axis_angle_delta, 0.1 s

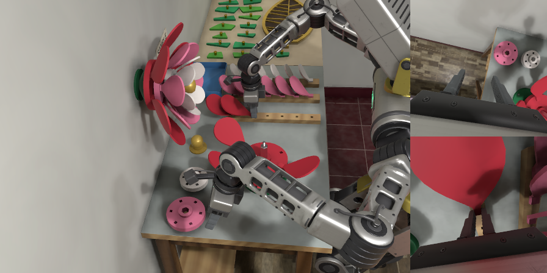R 483 -170 32, -6 -1 -100, 14 -99 0, 14. L 459 412 212, 34 4 -94, 13 -99 0, 60. Base. Camera 209 1012 1086, 27 -67 -69, -95 -28 -10

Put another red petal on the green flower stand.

right position: 0.1 0.0 1.3; rotation: 0.47 -0.88 0.01 0.2; gripper: 0.9
left position: 0.0 0.0 0.0
base: 0.0 0.0 0.0
